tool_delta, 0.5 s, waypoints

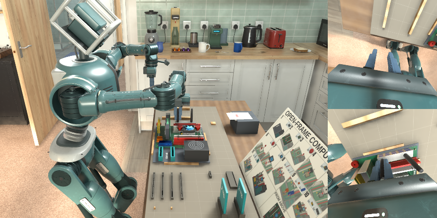R 68 598 1184, 0 100 0, 100 0 -2, 10. L -67 520 1409, 0 100 0, -2 0 -100, 31. Base. Camera 683, 0 42 91, 100 0 0

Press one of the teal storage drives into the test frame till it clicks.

R500500494500500499510 L500500500500499501500 B500500500
